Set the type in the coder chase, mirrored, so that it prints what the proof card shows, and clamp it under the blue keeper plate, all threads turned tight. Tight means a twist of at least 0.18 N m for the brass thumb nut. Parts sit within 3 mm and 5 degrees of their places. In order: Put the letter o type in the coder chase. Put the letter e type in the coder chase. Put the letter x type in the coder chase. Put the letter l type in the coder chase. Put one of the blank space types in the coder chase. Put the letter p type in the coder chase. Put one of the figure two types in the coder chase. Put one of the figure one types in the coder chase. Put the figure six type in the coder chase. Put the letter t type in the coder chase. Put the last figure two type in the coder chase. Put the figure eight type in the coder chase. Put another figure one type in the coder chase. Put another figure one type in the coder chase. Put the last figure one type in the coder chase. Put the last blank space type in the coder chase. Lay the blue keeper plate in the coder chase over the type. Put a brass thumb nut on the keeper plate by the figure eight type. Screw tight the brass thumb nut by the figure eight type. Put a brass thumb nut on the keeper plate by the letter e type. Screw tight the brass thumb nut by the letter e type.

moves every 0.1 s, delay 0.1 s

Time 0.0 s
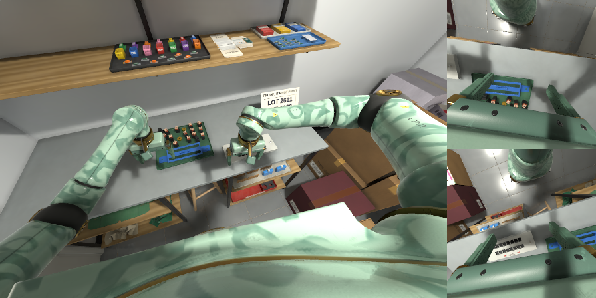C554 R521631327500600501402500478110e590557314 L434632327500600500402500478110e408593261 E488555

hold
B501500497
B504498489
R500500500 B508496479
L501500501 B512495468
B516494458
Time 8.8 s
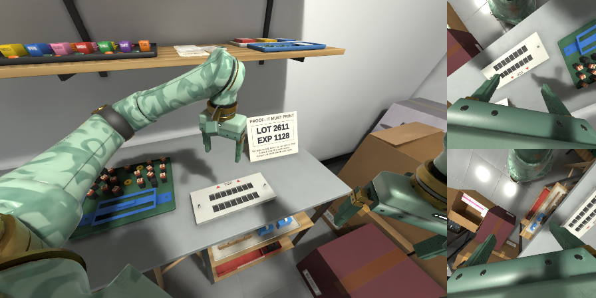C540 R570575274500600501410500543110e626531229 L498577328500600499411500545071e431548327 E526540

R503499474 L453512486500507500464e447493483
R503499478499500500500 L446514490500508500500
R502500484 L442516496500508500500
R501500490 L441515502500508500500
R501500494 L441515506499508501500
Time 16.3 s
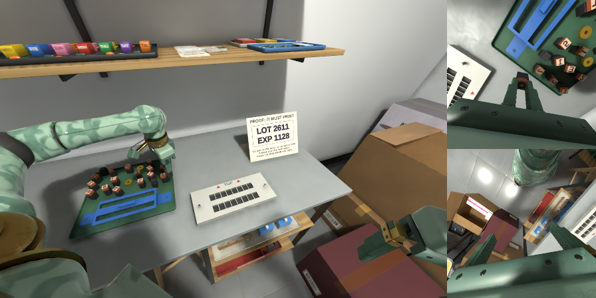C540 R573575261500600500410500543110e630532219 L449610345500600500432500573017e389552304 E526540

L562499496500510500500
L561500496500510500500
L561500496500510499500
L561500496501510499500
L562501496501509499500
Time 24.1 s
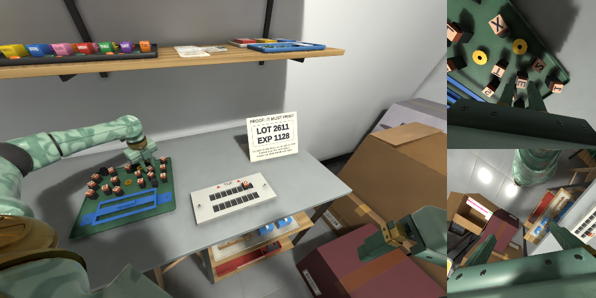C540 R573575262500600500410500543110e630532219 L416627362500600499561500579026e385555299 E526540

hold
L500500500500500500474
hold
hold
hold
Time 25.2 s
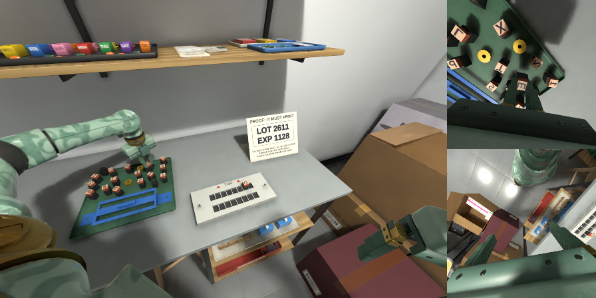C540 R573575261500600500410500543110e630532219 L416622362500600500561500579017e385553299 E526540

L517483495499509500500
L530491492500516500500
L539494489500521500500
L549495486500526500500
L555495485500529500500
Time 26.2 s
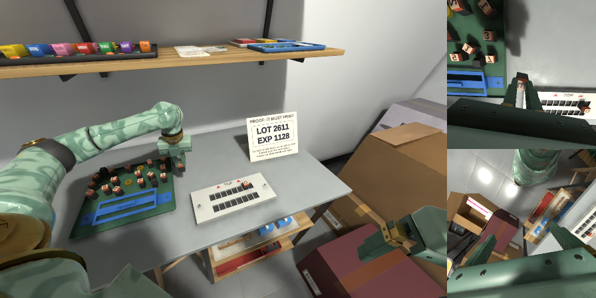C540 R573575262500600500410500543110e630532219 L457611351500600499599500515017e398561310 E526540

L558498484500530499500
L558499484500530499500
L558499484500531500500
L558499483500531500500
L557500483501530499500
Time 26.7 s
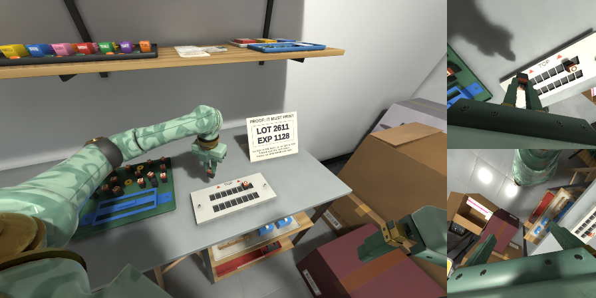C540 R573575262500600500410500543110e630532219 L491610342499600499589500455017e421567321 E526540

L557501484501530499500
L556501484500530499500e555512501
L552501486500527499500
L545503487500524499500
L536504490501519499500
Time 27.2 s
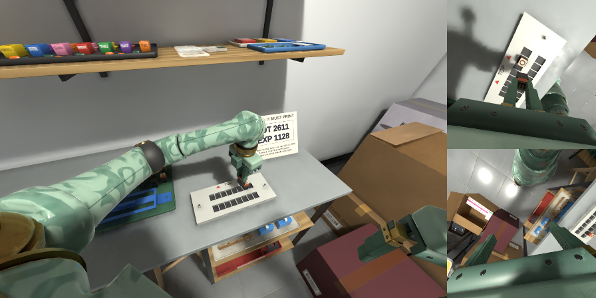C540 R573575261500600500410500543110e630532219 L519611335499600499555499416017e448572323 E526540

L528505492501515499500
L519506494500511500500
L513507496500507500500
L507505498500504499500
L504502499
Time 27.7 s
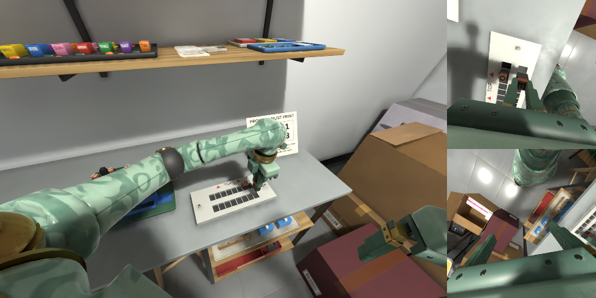C540 R573575261500600500410500543110e630532219 L531614331499600499535499406017e462575320 E526540

hold
hold
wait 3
L500502500500500501500
L500506500
L500513499
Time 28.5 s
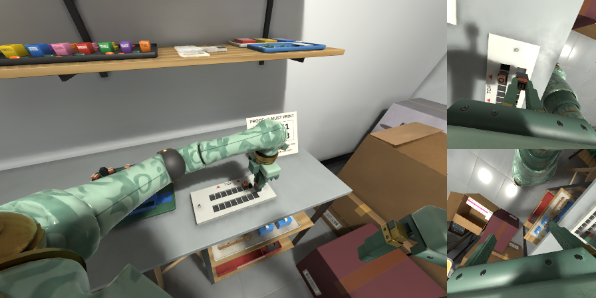C540 R573575261500600500410500543110e630532219 L532615331500600499534499406017e463576319 E526540

L499518499
L499518499
L500514500e501512492
L500510500
L500508500
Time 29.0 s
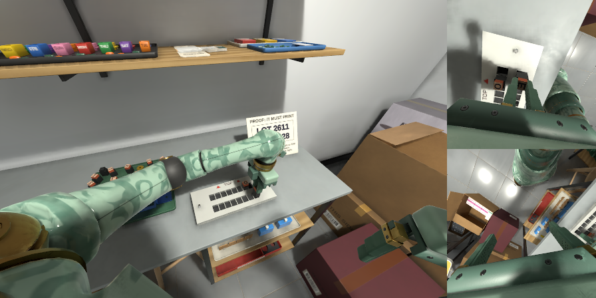C540 R573575261500600500410500543110e630532219 L532622331499600499534499406017e463581316 E526540

L500508499
L500507499
L500504500
L500501500
hold
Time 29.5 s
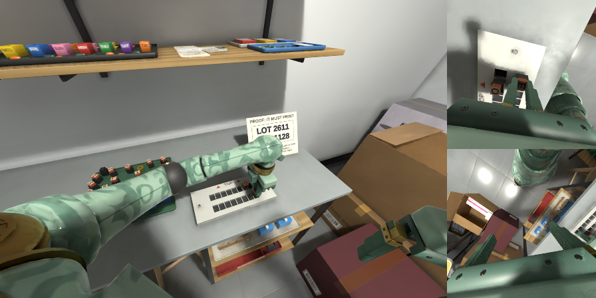C540 R573575262500600500410500543110e630532219 L532627331499600499534499406017e463584315 E526540

hold
L500500500500501500510
L500500500500501500509
hold
hold
L499495499
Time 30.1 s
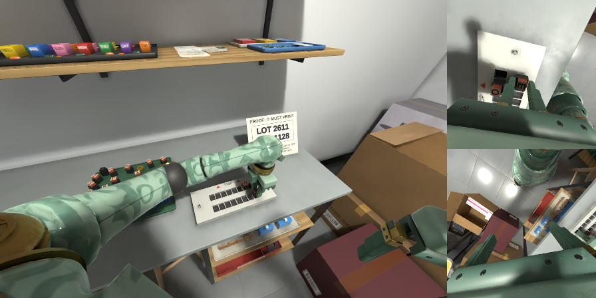C540 R573575262500600500410500543110e630532219 L532627331499600499533499406026e464584315 E526540

L500487499
L495483501500498500500
L486484503500496500500
L473488506500493500500
L462492509500490500500
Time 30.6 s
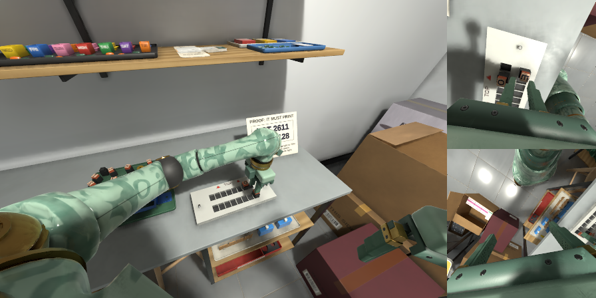C540 R573575262500600500410500543110e630532219 L528620332499600499537500407026e461581317 E526540

L451494512500487500500
L442495514500485500500e445496504
L436495515500484500500e441495500
L434496515499483501500e441493495
L434496515499483501500
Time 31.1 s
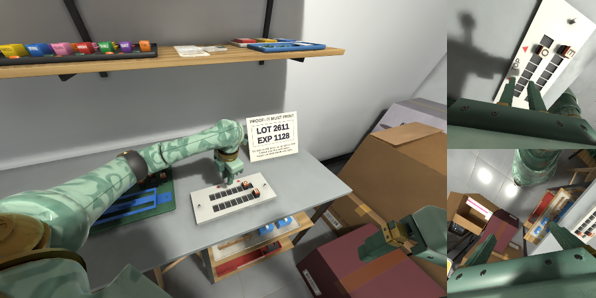C540 R573575261500600500410500543110e630532219 L500617339500600500559500419026e436578320 E526540

L435497515499483500500
L435498515500483500500
L435499516500483501500
L435499515499483501500
L435500515499483500500
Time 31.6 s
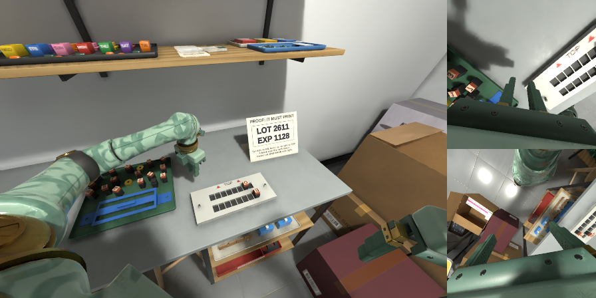C540 R573575261500600500410500543110e630532219 L467616347500600499581500441026e407572312 E526540

L435500515500483500500
L435501515500483501500
L436501515500483501500
L436501515500483500500
L436502515501484500500
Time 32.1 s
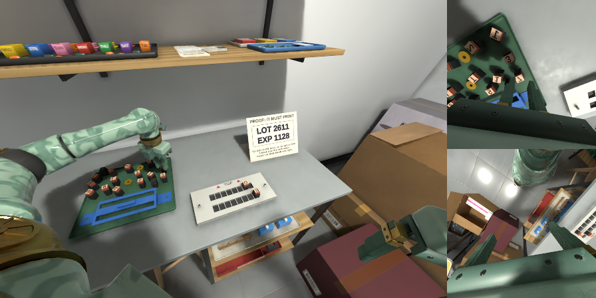C540 R573575261500600500410500543110e630532219 L433617354500600499595500469026e388561301 E526540

L436503515501484500500
L439503514500484501500
L445504513500485501500
L454505511500488501500
L464506508500491500500
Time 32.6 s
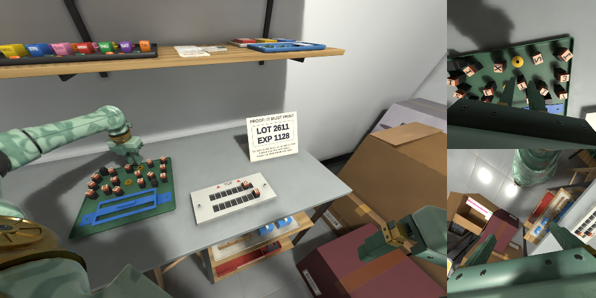C540 R573575261500600500410500543110e630532219 L402619362500600499600500496026e381552294 E526540

L474507506500493500500
L482509504501495501500
L489508502501497501500
L494504501
L497501500500499500500
